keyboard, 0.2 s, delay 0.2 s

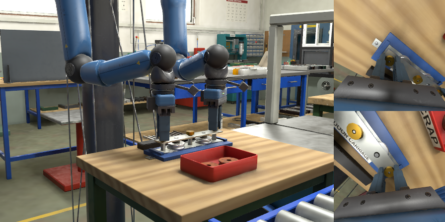R -10 249 1026, 0 100 0, 21 0 -98, 24. L 156 248 1152, 0 100 0, -42 0 -91, 23. Base. Camera 1191, 0 17 99, 100 0 0

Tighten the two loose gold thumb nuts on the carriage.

R> z15 L> z10
